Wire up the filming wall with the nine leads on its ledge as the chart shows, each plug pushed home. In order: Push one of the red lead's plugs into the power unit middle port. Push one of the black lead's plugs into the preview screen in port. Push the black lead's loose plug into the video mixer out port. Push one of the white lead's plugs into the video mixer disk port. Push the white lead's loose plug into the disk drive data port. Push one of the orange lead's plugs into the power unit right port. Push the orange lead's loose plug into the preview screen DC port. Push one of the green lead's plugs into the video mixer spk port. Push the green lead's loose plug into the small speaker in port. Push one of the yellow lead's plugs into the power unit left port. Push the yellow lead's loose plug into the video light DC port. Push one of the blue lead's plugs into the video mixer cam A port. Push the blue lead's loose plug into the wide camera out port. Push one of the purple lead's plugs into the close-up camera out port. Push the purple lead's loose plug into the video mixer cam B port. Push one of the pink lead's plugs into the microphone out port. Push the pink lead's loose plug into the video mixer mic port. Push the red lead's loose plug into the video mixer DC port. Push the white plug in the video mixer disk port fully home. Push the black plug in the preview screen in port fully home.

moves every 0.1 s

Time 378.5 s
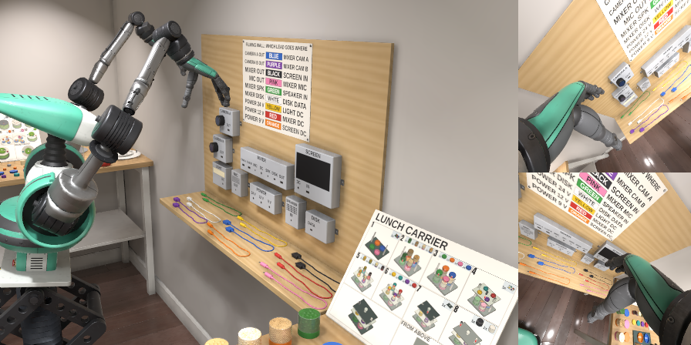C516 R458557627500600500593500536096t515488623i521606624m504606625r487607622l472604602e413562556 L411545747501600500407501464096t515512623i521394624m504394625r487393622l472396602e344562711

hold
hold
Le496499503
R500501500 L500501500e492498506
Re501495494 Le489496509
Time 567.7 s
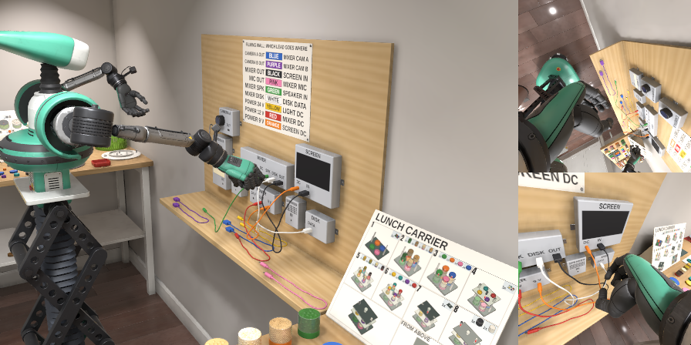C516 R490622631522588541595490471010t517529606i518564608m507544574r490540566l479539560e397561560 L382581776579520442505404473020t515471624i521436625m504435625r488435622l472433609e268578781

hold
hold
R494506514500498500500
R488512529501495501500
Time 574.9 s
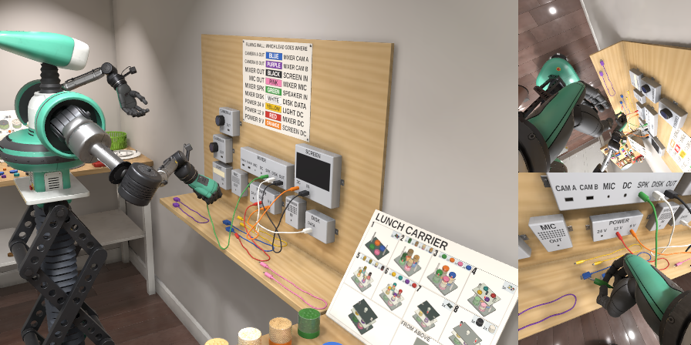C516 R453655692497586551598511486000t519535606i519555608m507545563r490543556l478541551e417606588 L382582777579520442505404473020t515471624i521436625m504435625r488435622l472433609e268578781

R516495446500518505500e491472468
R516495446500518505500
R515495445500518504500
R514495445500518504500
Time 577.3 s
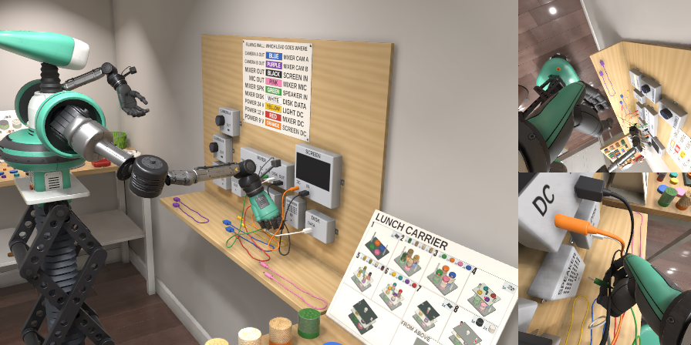C516 R512660646527584547540535415000t518536606i519555608m507545562r489544555l478542551e422602593 L382582777579520442505404473020t515471624i521436625m504435625r488435622l472433609e268578781

R502500499
Rt502520488i504481487
Rt501516491i503484490m500501498r500500499l500501499
Rt501512494i503487493m500501499
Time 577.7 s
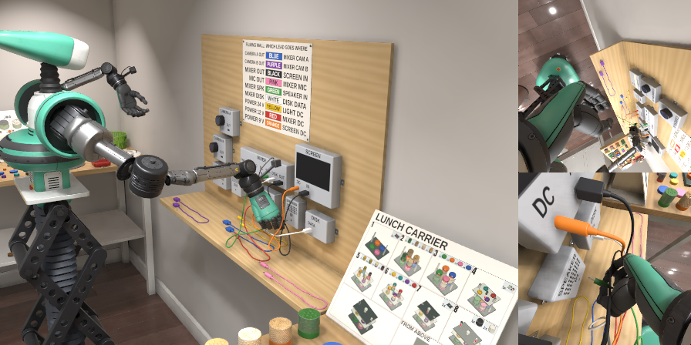C516 R513660646528584547540534415000t518536607i519555609m507545561r489544555l478542550e422602593 L382581777579520442505404473020t515471624i521436625m504435625r488435622l472433609e268578781

hold
Rm500500501r500500501l501500501
hold
hold
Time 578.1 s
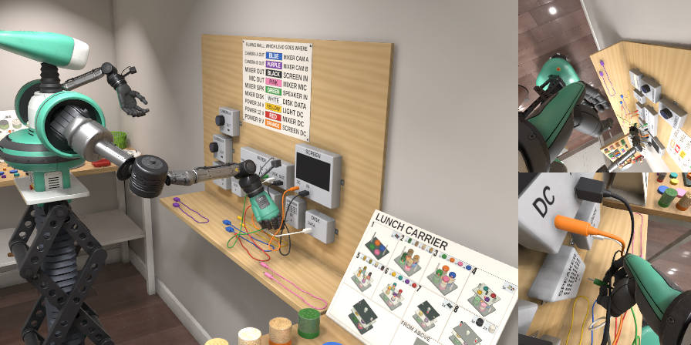C516 R513660646528584547540534415000t518535607i518555609m507546562r490544556l478542551e422602593 L382581777579520442505404473020t515471624i521436625m504435625r488435622l472433609e268578781

R501500501500499500500
R502501501500497500500
R503501502500496500500
R503501502500496500500
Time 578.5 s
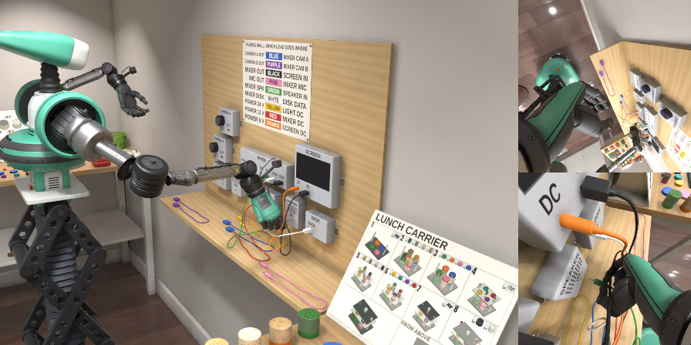C516 R514660647526584548543534417000t518535607i518555609m507546562r490544556l478542551e422602593 L382581777579520442505404473020t515471624i521436625m504435625r488435622l472433609e268578781

R503500502500496500500
R503501502500496500500
R503501502500496500500
R503501502500496500500
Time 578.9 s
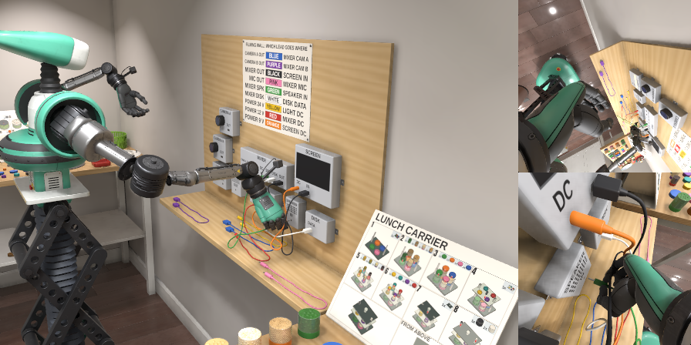C516 R515661647523584549548534419000t518535607i518555609m507546562r490544556l478542551e422602594 L382581777579520442505404473020t515471624i521436625m504435625r488435622l472433609e268578781

R504501501500496500500
R504501502500496500500
R504500503
R504499502
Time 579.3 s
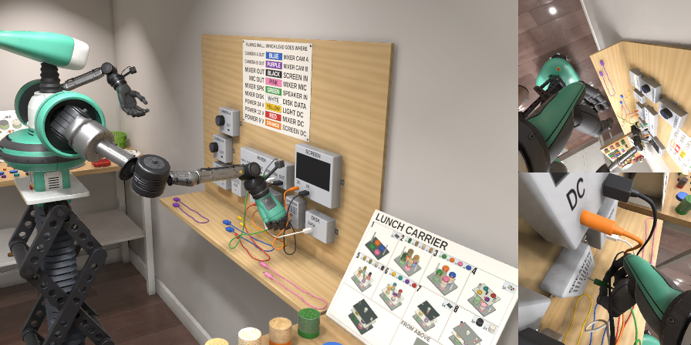C516 R516661648521584550551534421000t518535607i518555609m507546562r490544556l478542551e423602595 L382581777579520442505404473020t515471624i521436625m504435625r488435622l472433609e268578781

R503499501
hold
hold
R501500500
R502499501500502501500
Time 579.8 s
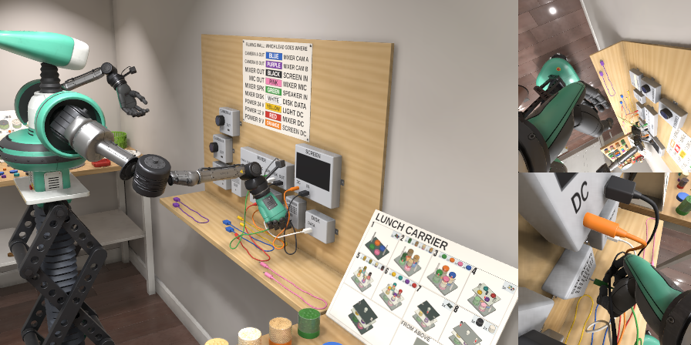C516 R517661649521584550551534421000t518535607i518555609m507546562r490544556l478542551e423602596 L382581777579520442505404473020t515471624i521436625m504435625r488435622l472433609e268578781

R503498503500503501500
R503497503499503501500t501515491i503485490l500499500
R504497504499503501500t502518489i504483488
R505496505500504501500t503520487i505481486
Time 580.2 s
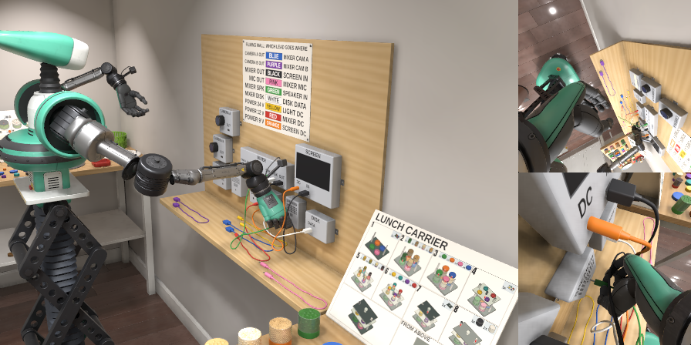C516 R517660649522585548547534419000t517535607i519555609m507546562r490544556l478542551e424602599 L382581776579520442505404473020t515471624i521436625m504435625r488435622l472433609e268578781

R505496505500504501500t504522486i505479484
R505497504t504524484i505477482
R506498504t505525483i506477481
R506498505t505525483
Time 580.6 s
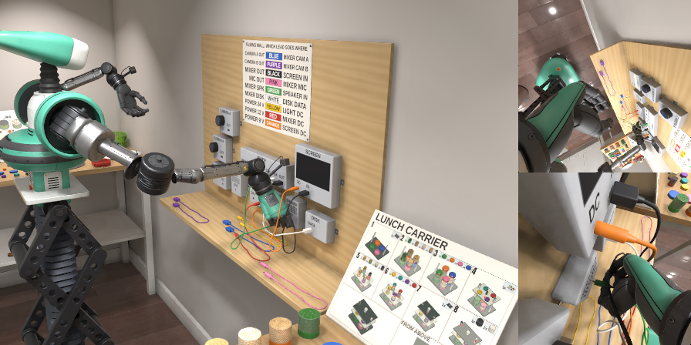C516 R518660650523585547544534417000t516536607i518555609m507546562r490544556l478542551e425602602 L382581776579520442505404473020t515471624i521436625m504435625r488435622l472433609e268578781

R507498505
R508498506
R509498506
R509499507
